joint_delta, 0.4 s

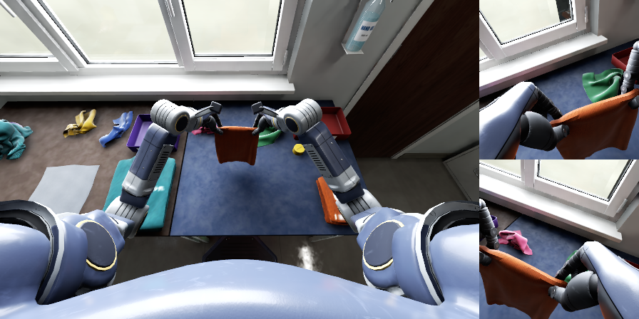R joints 36 37 -62 106 28 -78 47, 506 -56 282, 0 39 -92, 100 1 0, 0, tips 15 36 124, 17 52 126, 6 45 63, -10 43 56, -22 42 51. L joints 35 32 -55 107 27 -80 41, 506 72 283, 0 -39 -92, -100 0 0, 0, tips 16 -38 124, 16 -55 126, 7 -45 63, -10 -43 56, -22 -42 51. Torso joints 692. Base. Head 0 60. Camera 100 0 776, 49 0 -87, 0 -100 0

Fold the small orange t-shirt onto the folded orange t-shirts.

R502500500501501500499500t506543475i510456468m500500500r500500500l501499501 L499499499500498501501500t505459476i510542471m500500500r500500500l500500500 B499497500
